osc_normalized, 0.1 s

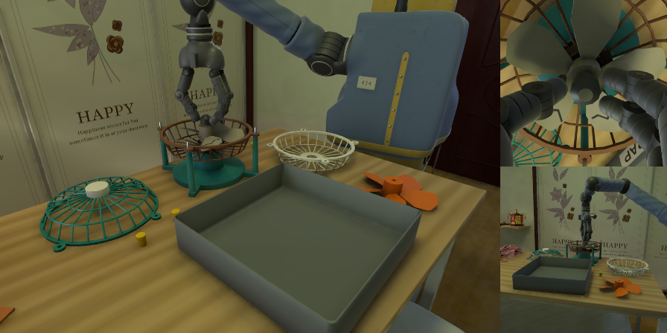R 717 -300 165, 0 0 -100, -34 94 0, 31, tips 0 -27 177, 15 26 178, -15 27 178. Base. Camera 1295 236 384, -75 -51 -43, -56 83 -1

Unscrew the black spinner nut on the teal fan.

[-0.002, -0.003, 0.000, 0.001, -0.002, -0.286, 0.59, 0.000, 0.000, 0.000, 0.000, 0.000, 0.000, 0.000, 0.000, 0.000, 0.000, 0.000, 0.000]
